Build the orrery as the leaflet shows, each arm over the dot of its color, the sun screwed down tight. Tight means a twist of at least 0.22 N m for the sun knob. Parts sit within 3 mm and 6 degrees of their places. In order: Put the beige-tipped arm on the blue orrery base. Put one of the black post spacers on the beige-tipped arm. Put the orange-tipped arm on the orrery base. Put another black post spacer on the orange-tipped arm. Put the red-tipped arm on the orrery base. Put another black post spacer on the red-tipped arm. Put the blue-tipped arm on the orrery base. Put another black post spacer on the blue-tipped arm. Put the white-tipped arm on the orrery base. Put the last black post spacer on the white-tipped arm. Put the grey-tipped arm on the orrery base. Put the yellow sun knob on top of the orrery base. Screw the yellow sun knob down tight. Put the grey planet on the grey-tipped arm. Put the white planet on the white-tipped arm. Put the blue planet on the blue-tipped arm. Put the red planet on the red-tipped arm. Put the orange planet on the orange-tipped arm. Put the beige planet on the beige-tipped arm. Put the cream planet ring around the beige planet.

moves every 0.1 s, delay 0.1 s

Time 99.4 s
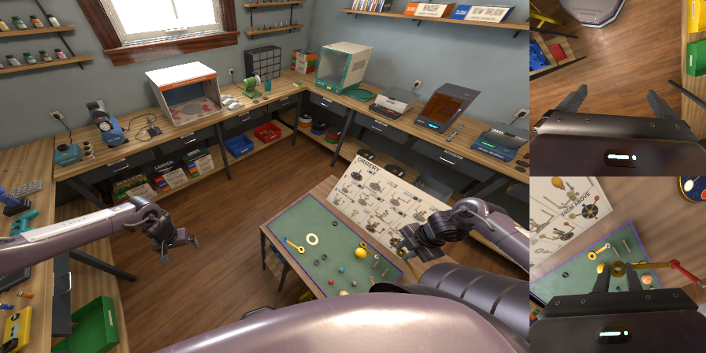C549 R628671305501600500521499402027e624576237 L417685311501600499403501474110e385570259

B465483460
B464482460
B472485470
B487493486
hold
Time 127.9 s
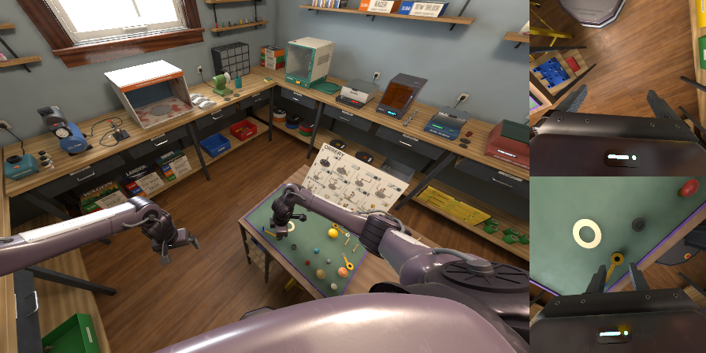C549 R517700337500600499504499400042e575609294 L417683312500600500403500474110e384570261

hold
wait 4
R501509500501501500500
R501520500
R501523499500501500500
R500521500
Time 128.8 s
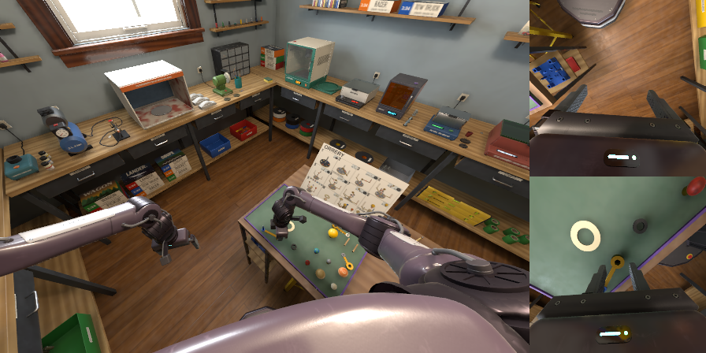C549 R517706337500600500503500400042e572610293 L417683312500600500403500474110e384570261

R501516500
R500510499
R501504499
hold
hold
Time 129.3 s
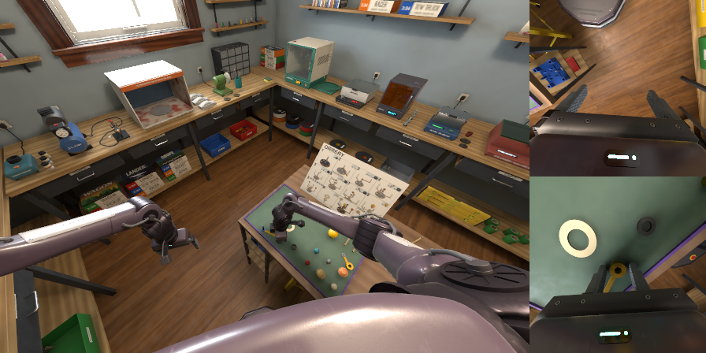C549 R517712338500600500503500400042e571611293 L417683312500600500403500474110e384570261

R501499499500500500460
R501499499500500500460
R500499499500500500460
R500499499500500500462
hold
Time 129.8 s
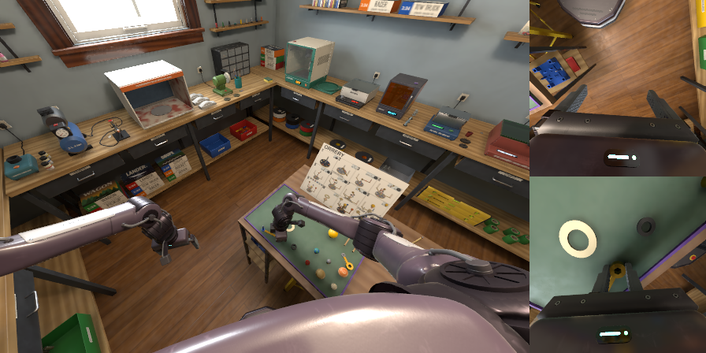C549 R517712337500600500503500400027e570611293 L417683312500600500403500474110e384570261

hold
R501498499
R501490499
R501481499
R500480499
R500483499
R501490500
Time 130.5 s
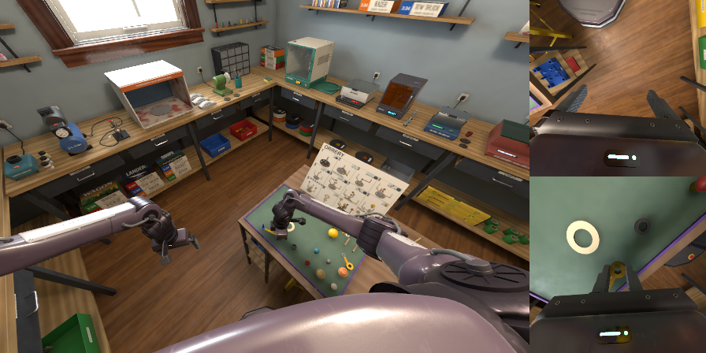C549 R517705337500600500503500400027e573610293 L417683312500600500403500474110e384570261

hold
R500499499
hold
hold
Re496508492
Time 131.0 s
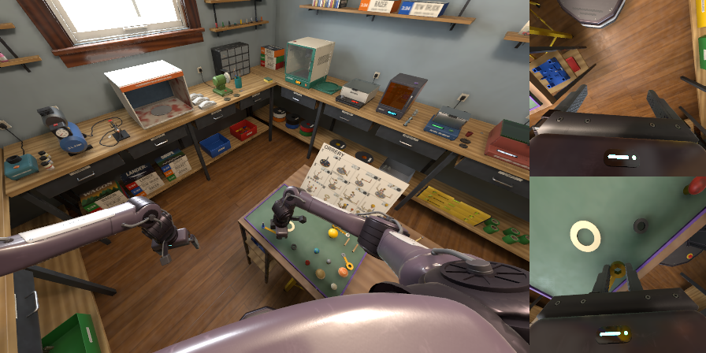C549 R517704338500600500503500400027e574610293 L417683312500600500403500474110e384570261

R500499499e493516482
Re490518478
R500500499501500500500e488517477
Re487516477
Re486515477
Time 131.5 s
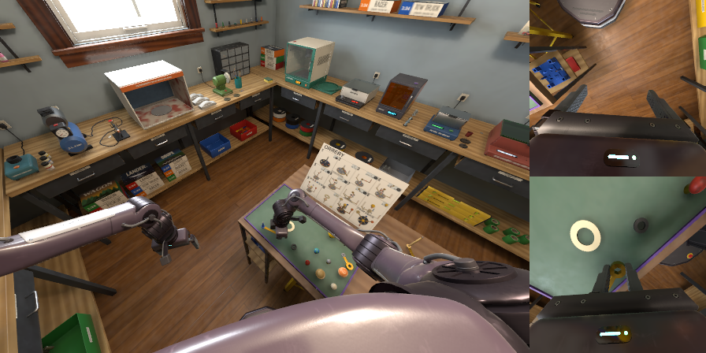C549 R517704338500600500503500400027e569619281 L417683312500600500403500474110e384570261

Re485514478
Re485512478
Re485510479
R501499499e486508480
Re487507482
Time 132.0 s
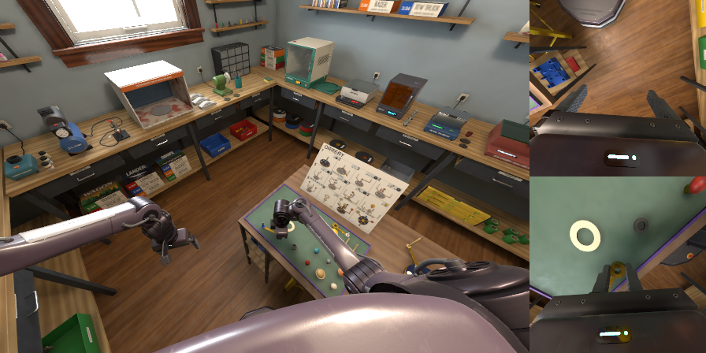C549 R517704338500600500503500400027e561625268 L417683312500600500403500474110e384570261

Re488505484
Re488504486
Re489503488
Re490503489
Re490502491
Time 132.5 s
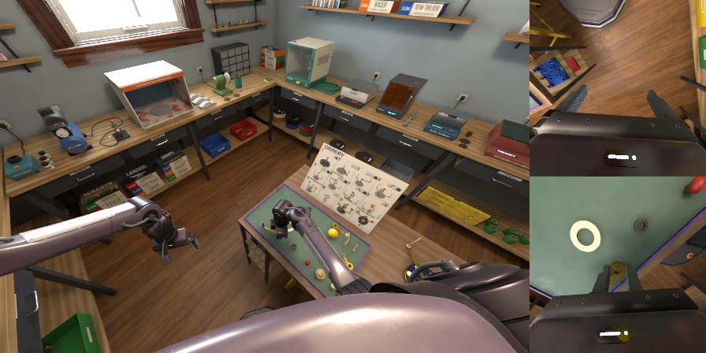C549 R517704338500600500503500400027e555628259 L417683312500600500403500474110e384570261

Re490501493
hold
hold
hold
R510494497500504500500
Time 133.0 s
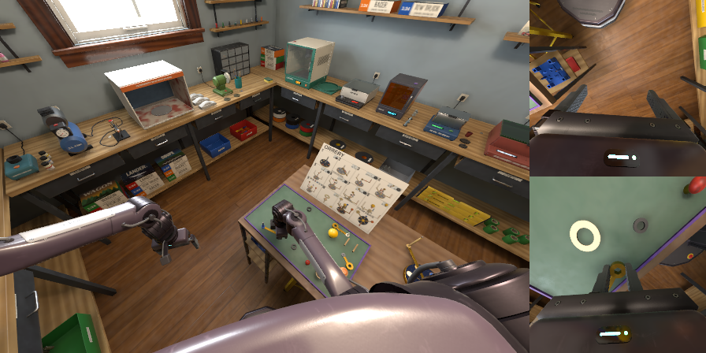C549 R517704338500600500503500400027e553628257 L417683312500600500403500474110e384570261

R521488494500508500500
R532486489500512501500
R540487487500515501500
R544489486500517500500
R543489487499518499500
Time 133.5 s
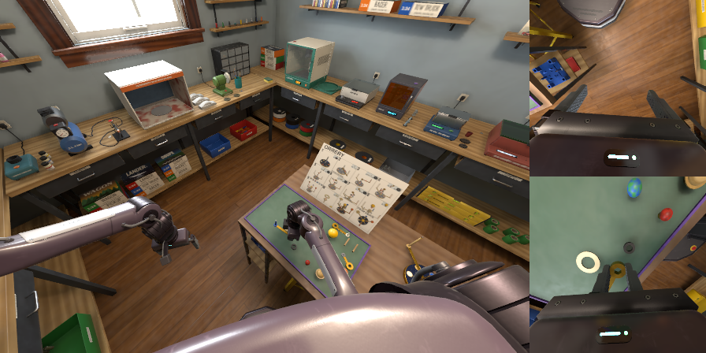C549 R535697333499600500479500402027e555629245 L417683312500600500403500474110e384570261

R542490487499518499500
R541491487500518500500
R540492487500518500500
R539492488500517500500
R538491488500517499500
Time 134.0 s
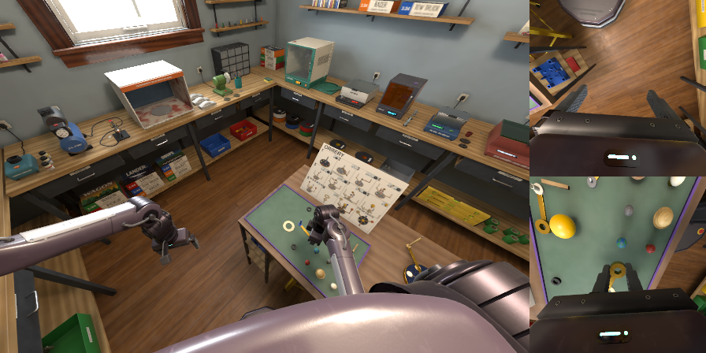C549 R559692325499600500444500417027e551628236 L417683312500600500403500474110e384570261

R538492488500518499500
R537492489500518500500
R536492489500517500500
R536492489500517500500
R536492489500518500500
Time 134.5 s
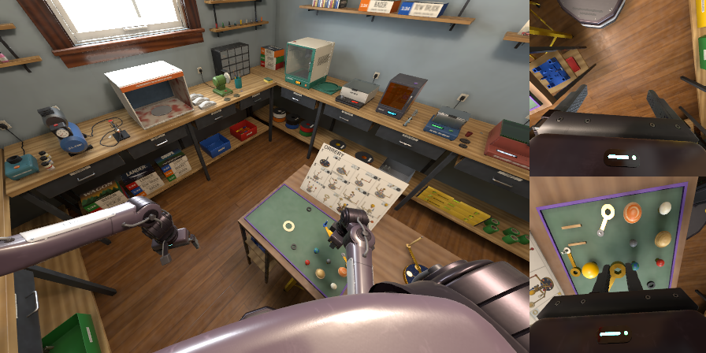C549 R577688320499600500422500438027e546627235 L417683312500600500403500474110e384570261

R536492488499518500500
R536491489499517499500
R536492489500517499500
R537492489500518499500
R536492488500518500500
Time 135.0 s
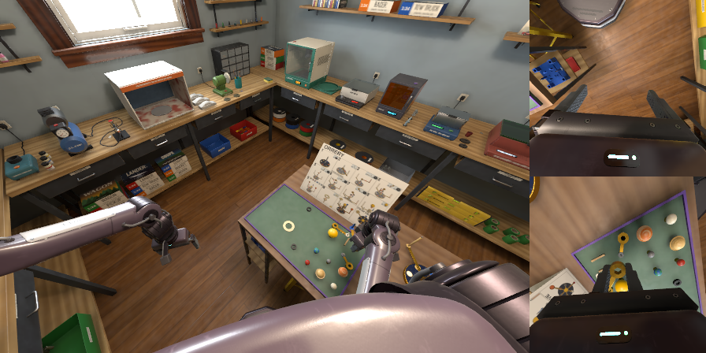C549 R597684314500600500405500468027e546628239 L417683312500600500403500474110e384570261

R536492489500518500500
R537492489500517500500
R537491488500517499500
R537491488500518499500
R538491487500518500500
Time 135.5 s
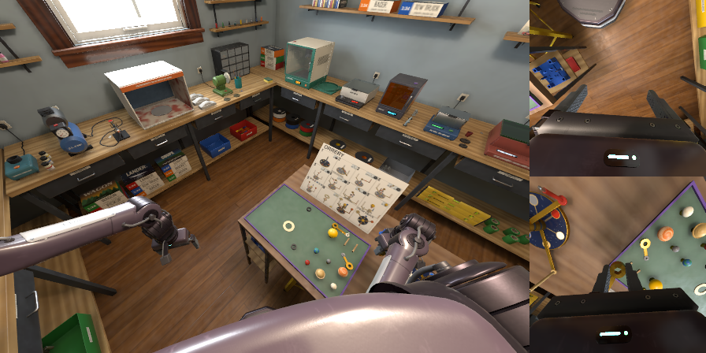C549 R617679308500600500400500502027e551629247 L417683312500600500403500474110e384570261

R539491487500517500500
R540491488500517500500
R541491488500518499500
R542492486500518499500
R544492485500517500500
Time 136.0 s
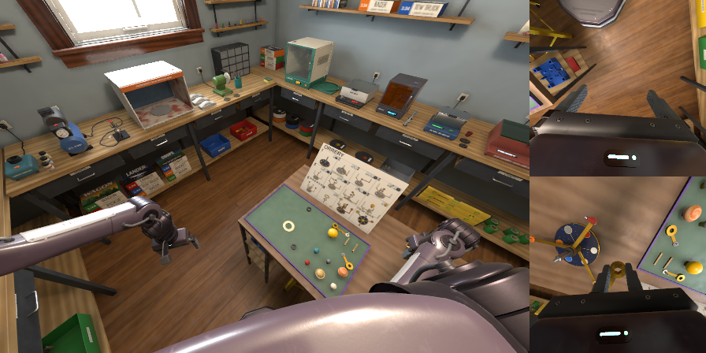C549 R640675301500600500406500535027e563628254 L417683312500600500403500474110e384570261

R545493486500517500500
R544497486500515499500
R540502487500512499500
R527507490
R514509494
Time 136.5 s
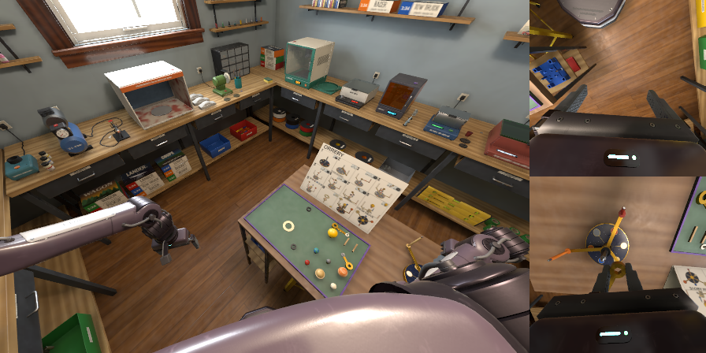C549 R662676294499600500418499557027e578623259 L416683312500600500403500474110e383570261

R505506497500500499500
R501501499
hold
R500499499500500500500
hold
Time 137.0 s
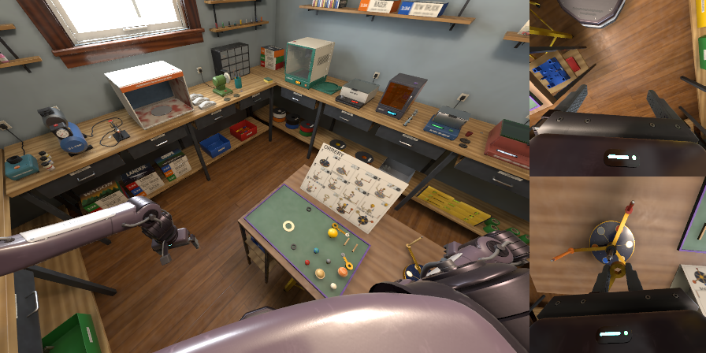C549 R663677294500600500418500557027e580623260 L417683312500600500403500474110e384570261

hold
hold
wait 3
R498499498
R497499498
hold
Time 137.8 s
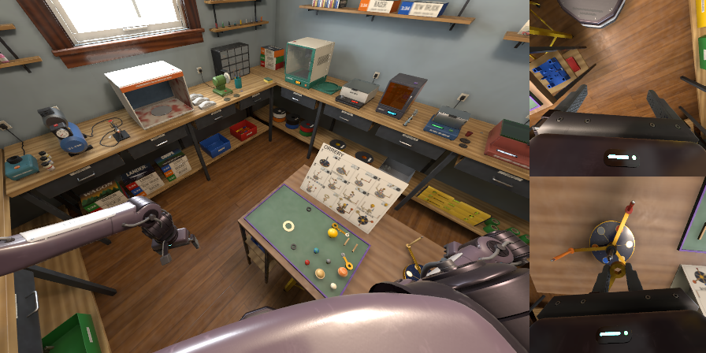C549 R663677294500600500418500557027e579623260 L417683312500600500403500474110e383570261

hold
hold
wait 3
R503500493
R505502488
R505504488
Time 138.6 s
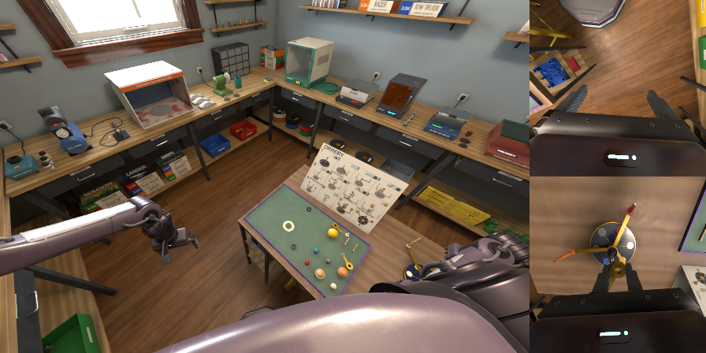C549 R664678292500600500418500557027e580623259 L417683312500600500403500474110e384570261

R503505491
R501504495
R500501497
hold
hold
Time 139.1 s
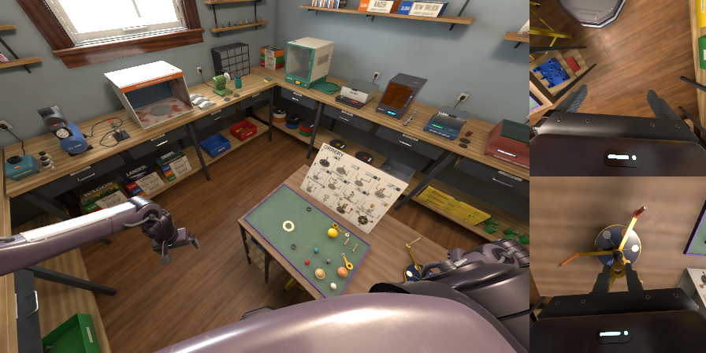C549 R665680290500600500418500557027e580623259 L416683312500600500403500474110e383570261

R499499499500501500500
hold
hold
R499504499
R499510498
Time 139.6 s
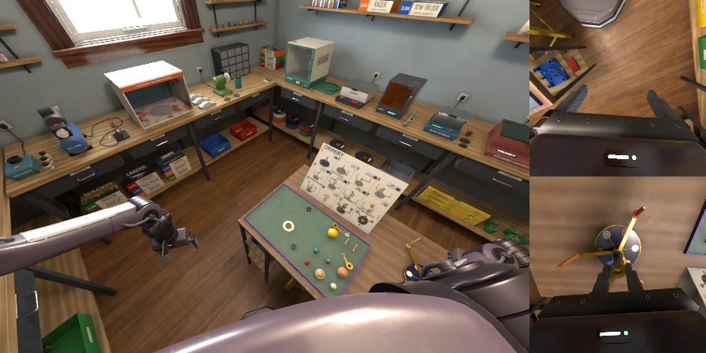C549 R665681290500600500418500557027e580623259 L417683312500600500403500474110e383570261

R499511498
R500508499
R500510499
R499515499
R499520499
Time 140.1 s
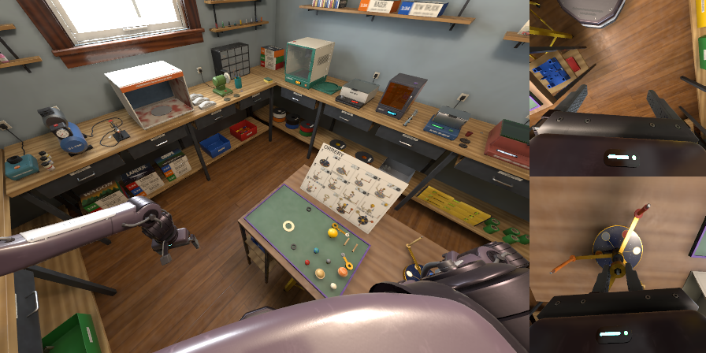C549 R665688289499600500418500557027e581622260 L417683312500600500403500474110e384570261

R499521499e502498506
R500517499e502498506
R500510499e502499503
R499504499e500500501
Re500500501
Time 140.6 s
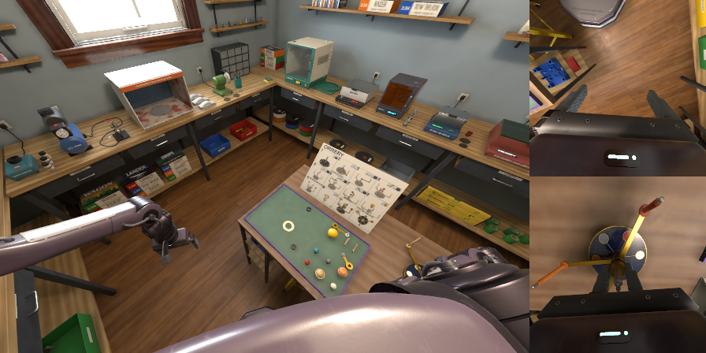C549 R665696289500600500418500557027e581622261 L417683312500600500403500474110e383570261

hold
hold
R499499499500500500515
R499499499500500500512
hold
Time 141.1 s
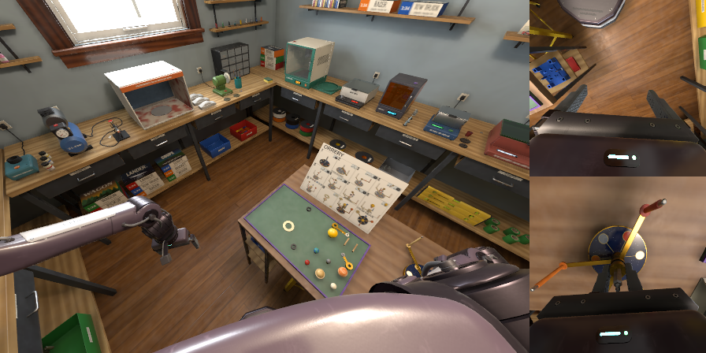C549 R665696290500600500418500557027e581622261 L417683312500600500403500474110e383570261

hold
hold
hold
hold
hold
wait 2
